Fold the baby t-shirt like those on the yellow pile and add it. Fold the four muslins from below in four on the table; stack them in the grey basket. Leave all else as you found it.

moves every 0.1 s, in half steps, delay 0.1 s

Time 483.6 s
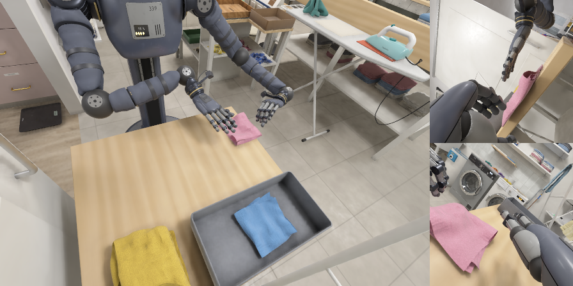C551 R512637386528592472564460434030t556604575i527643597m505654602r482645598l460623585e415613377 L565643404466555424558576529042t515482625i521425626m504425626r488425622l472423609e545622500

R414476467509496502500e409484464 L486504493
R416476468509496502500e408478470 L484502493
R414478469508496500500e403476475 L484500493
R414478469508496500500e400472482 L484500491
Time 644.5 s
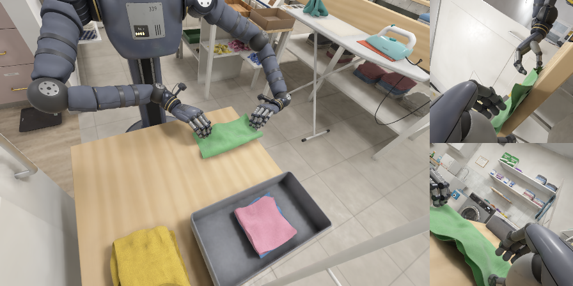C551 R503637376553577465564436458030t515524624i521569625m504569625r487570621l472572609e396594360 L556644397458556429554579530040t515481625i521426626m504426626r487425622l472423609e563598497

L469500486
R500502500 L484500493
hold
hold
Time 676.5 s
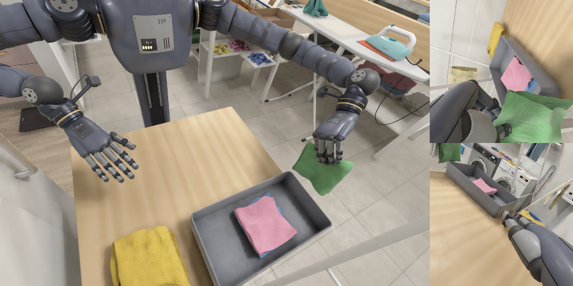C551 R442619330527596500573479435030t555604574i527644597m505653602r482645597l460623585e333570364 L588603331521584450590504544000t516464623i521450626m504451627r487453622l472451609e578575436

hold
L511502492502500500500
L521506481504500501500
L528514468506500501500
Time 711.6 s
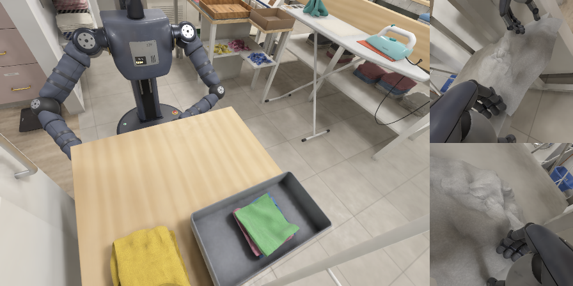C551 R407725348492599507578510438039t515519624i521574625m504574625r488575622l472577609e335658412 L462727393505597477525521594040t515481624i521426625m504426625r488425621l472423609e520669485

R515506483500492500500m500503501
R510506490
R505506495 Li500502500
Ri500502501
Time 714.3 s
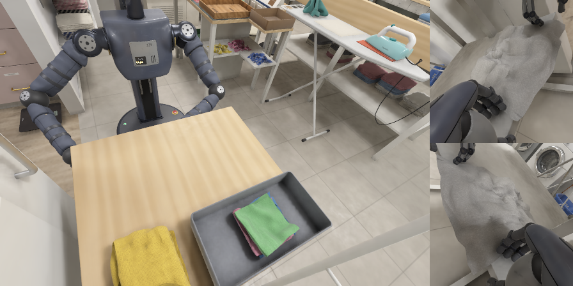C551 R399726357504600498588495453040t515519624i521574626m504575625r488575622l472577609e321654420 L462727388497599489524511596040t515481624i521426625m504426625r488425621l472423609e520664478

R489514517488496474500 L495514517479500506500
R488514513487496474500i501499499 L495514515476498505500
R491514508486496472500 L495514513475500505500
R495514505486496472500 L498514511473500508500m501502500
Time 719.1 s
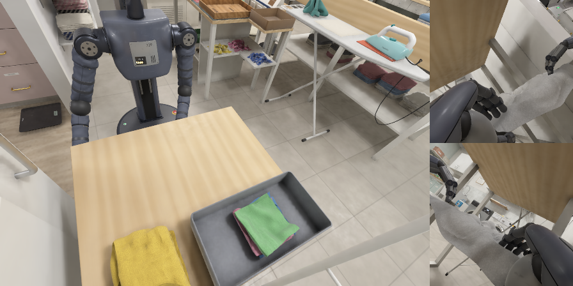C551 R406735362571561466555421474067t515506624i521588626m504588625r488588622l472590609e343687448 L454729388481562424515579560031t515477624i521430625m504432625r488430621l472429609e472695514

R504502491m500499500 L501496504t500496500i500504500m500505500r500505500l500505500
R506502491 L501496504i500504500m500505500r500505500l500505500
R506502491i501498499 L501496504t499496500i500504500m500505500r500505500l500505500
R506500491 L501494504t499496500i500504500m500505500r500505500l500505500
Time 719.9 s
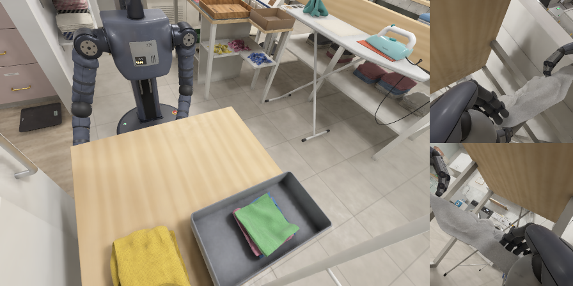C551 R408735358571561466555421474067t515506624i522587625m504588625r488588622l472590609e346687444 L454727390481562424515579560011t515468624i521441625m504445626r488443622l472442609e473695516

R500498498i499499501 Lt500495500i500505500m500506499r500505500l500505500
R500494500 Lt500495500i500505500m500505499r500505500l500505500
R500490500 Lt500495500i500505500r500505500l500504500
R502488500 Lt500494500i500506500
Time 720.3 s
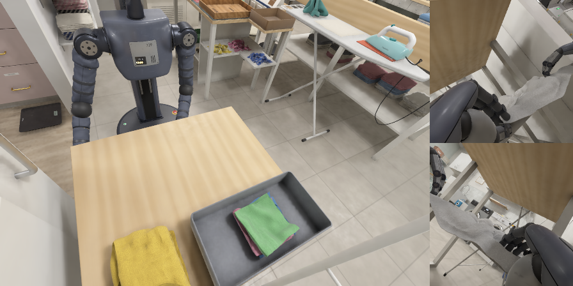C551 R409735358571561466555421474066t515506624i521587626m504587625r488588622l472590609e346687444 L454727391481562424515579560001t515464625i521446626m504450626r488449622l472449609e474695517

R500492500i500501500m500501500 Lt500493499i500506498m500503499
Lt500493499i500503499m500502499
Lt502479492i499510496m501507496
Lt504464483i498517492m501512494
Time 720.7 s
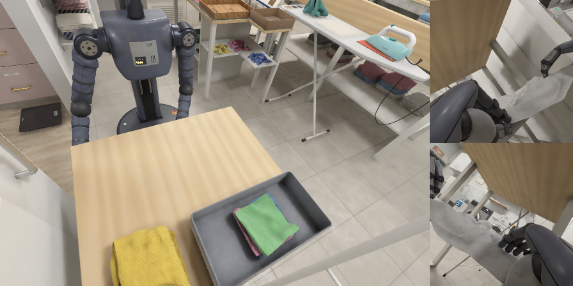C551 R409733358571561466555421474066t515506624i521587626m504587625r488588622l472590609e345687445 L454727390481562424515579560000t515463626i521451625m504450627r488453622l472451609e474695517

Lt506455474i497523488m501515492
Lm502515492
hold
hold
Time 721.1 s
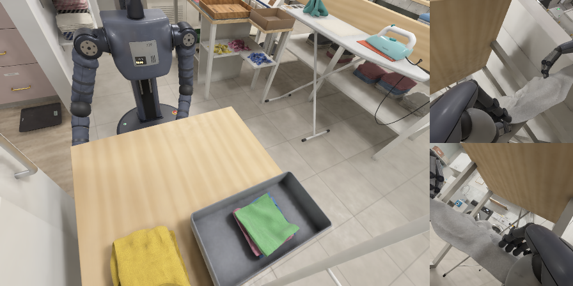C551 R409733358571561466555421474066t515506624i521587626m504587625r488588622l472590609e345687445 L454726390481562423515579560000t515460625i522450625m504451626r488453622l472451609e474695517

R495500505t500505500i500496500m500495500r500495500l500495500 Lt506457475
R489502508
R486500513t500505500i500496500m500495500r500495500l500495500e482498510
R488496513t500505500i500496500m500495500r500495500l500495500
R492494512i500496500m500495500r500495500l500495500
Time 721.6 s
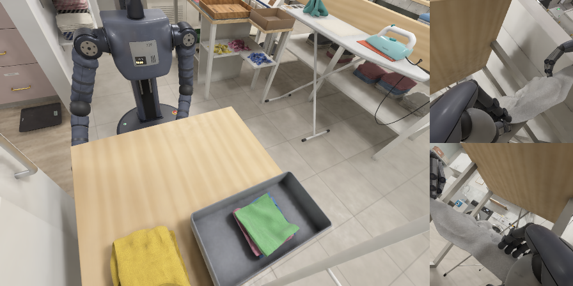C551 R407733359571561466555421474057t515511624i521584626m504582625r488583622l472584609e343687446 L454726390481562423515579560000t515460625i522450626m504451626r488453622l472451609e474695517

R493494507t500504500i500496500m500495500r500495500l500495500
R495494505t500504500i500495500m500495500r500495500l500495500
R495494505t500504500i500495500m500495500r500495500l500495500
R495492505t500504500i500494500m500495500r500495500l500495500
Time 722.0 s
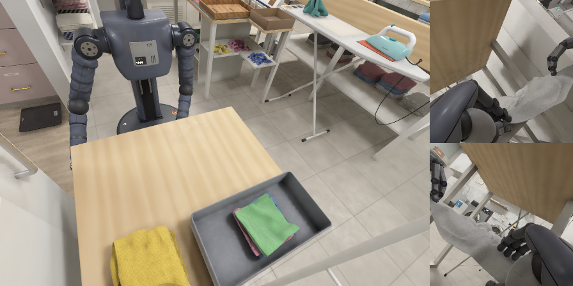C551 R405732361571561466555421474047t515516624i521578626m504576625r488576622l472578609e340686449 L454726390481562423515579560000t515460625i522450626m504451626r488453622l472451609e474695517

R495492503t500504500i500494500m500495500r500495500l500495500
R495492503t500504500i500494500m500495500r500495500l500495500
R495492505t500504500i500494500m500495500r500495500l500495500
R495492505t500504500i500494500m500495500r500495500l501495500
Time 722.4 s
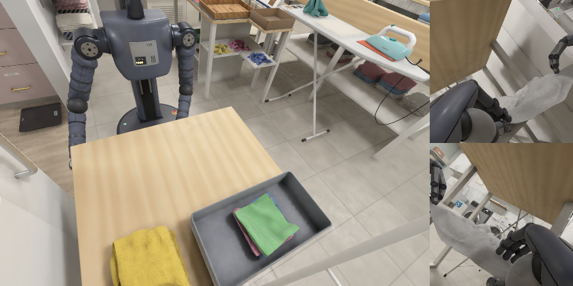C551 R404730362571561466555421474035t515520624i521571626m504569625r488570622l472571609e338686450 L454726390481562423515579560000t515460625i522450626m504451626r488453622l472451609e474695517

R495492503t500505500i500494500m500495500r500495500l501495500
R495494503t500505500i500494500m500495500r500494500l500495500
R495494503t500505500i500494500m500495500r500494500l500495500
R496494503t499505500i500493500m500495500r500494500l500495500
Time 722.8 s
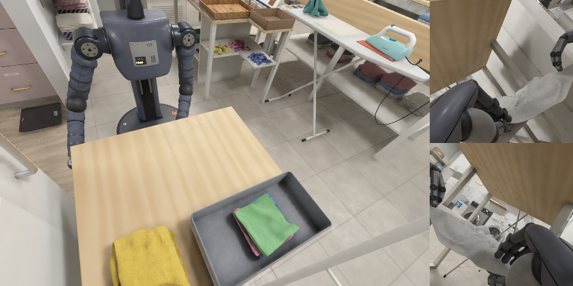C551 R403729363571561466555421474022t516526624i521563626m504563625r488563622l473565609e337686451 L454726390481562423515579560000t515460625i522450626m504451626r488453622l472451609e474695517

R498496502t499505500i500493500m500495500r500494500l500495500
R498496502t500505500i500493500m500495500r500494500l500495500
R496496501t500505500i500493499m500495500r500494500l500495500
R496496501t500506500i501493499m500495500r500494500l500495500
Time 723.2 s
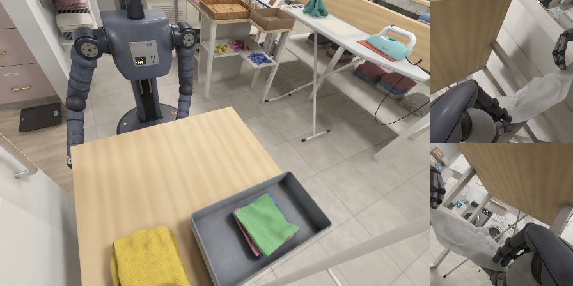C551 R402727364571561466555421474009t515532625i521555626m504557626r488556622l472558609e336685452 L454726390481562423515579560000t515460625i522450626m504451626r488453622l472451609e474695517

R496496503t500506500i501494499m500494500r500494500l500495500
Rt500506500i500496499m500494500r500495499l500495500
R496500501t500506500m500494500l501495500
R498500500t500508499
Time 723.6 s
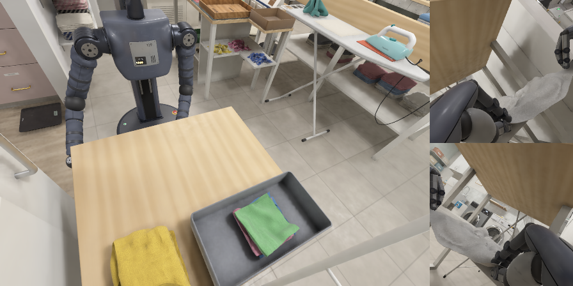C551 R402727364571561466555421474000t515537625i522550625m504550626r488548622l472552609e335685453 L454726390481562423515579560000t515460625i522450626m504451626r488453622l472451609e474695517

Rt500507499i499497499m500498499
Rt502521492i499489495m501494496
Rt504535483i498481491m501489494
Rt506544474i496475487m502486492
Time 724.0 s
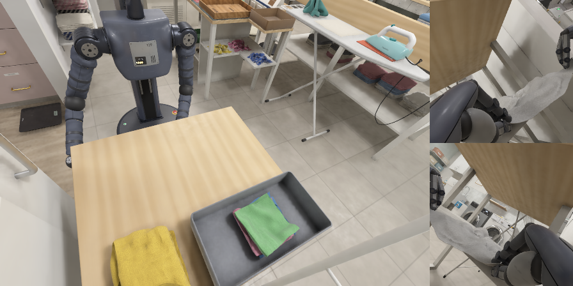C551 R401727364571561466555421474000t515539626i522551626m504549626r488547621l473549609e335685453 L454726390481562423515579560000t515460625i522450626m504451626r488453622l472451609e474695517

Ri496475487
hold
Rt507540476
Rm503487492
hold
L500502500
R500496500503498505500 L500496500508500498500
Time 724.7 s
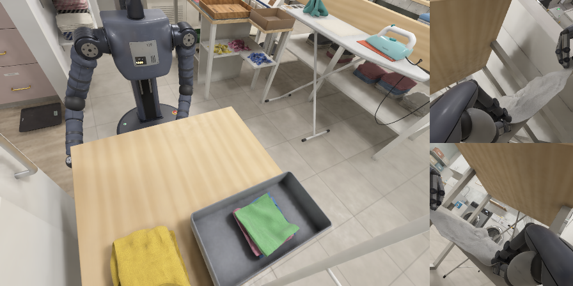C551 R401727364571561466555421474000t514542624i522550626m503549626r488547621l473549609e335685453 L454726390481562423515579560000t515460625i522450626m504451626r488453622l472451609e474695517

R500488502507496513500 L498490500516500497500
R501478506511494522500 L496478503522500496500
R504468507512494528500 L495468503527500494500
R504464509512492530500e427434464 L495466507531500492500
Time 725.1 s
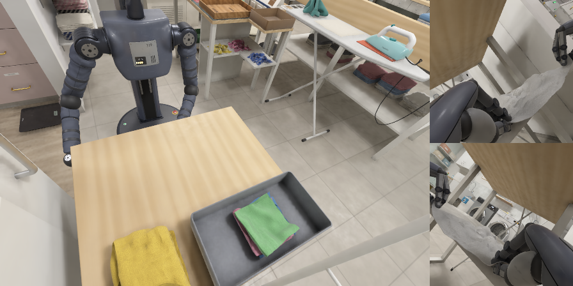C551 R401725365566569471563428472000t514542624i522550626m503549626r488547621l473549609e329681452 L454724391483569430516572567000t515460625i522450626m504451626r488453622l472451609e486694516

R505464513512490530500e428420449 L498470511535500491500
R505464515512492530500 L495470513535500491500i496525487
R506462517512492530500 L493466514535500491500
R506458519513494532500 L493462516535500493500
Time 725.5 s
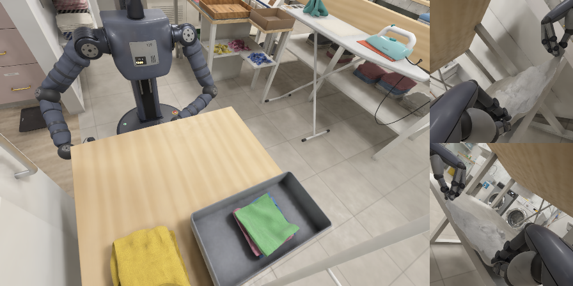C551 R402718368550585481579447470000t514543624i522550626m503549626r488547621l473549609e314665442 L453717393488584448520554582000t515459625i522450626m504451626r488453622l472451609e513682502

R507458523513496532500 L496458519535500493500
R506456529513496532500 L499456523535500491500
R507454533513496532500 L499454527533502491500
R509454533512498530500 L502454528531502494500
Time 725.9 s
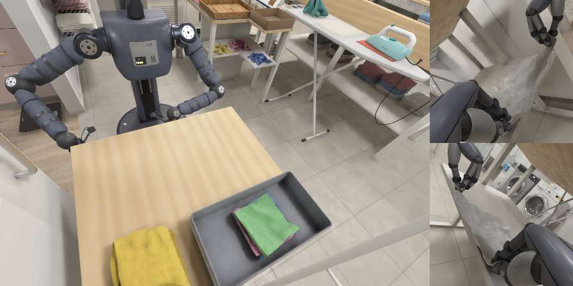C551 R402709373529595490591470471000t514543624i522550626m503549626r488547621l473549609e307643428 L453709398493595471522530593000t515459625i522449626m504451627r488453622l472451609e521671490

R513456532510500527500 L506454529529500494500
R517456535506502517500 L513454532520502496500
R523454540504502509500 L520454537510502498500
R532452545503502504500 L529454543504502499500
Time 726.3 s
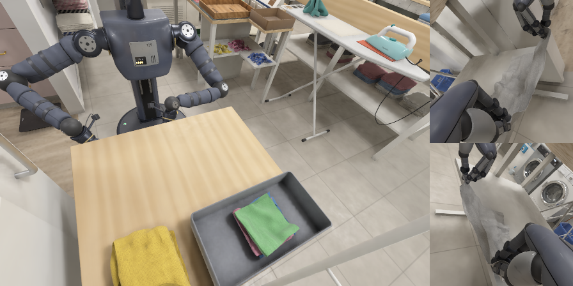C551 R404700381510599496595489470000t514543624i522551626m503549626r488547621l473549609e307636424 L454700405497599490524511596000t515459625i522449626m504451627r488453622l472451609e525663483

R540452545502504502500 L536452544502502500500
R544452544 L541452543504504499500
R545452542500502502500 L543452540e545458530
R546452537502504502500 L544450536502502500500
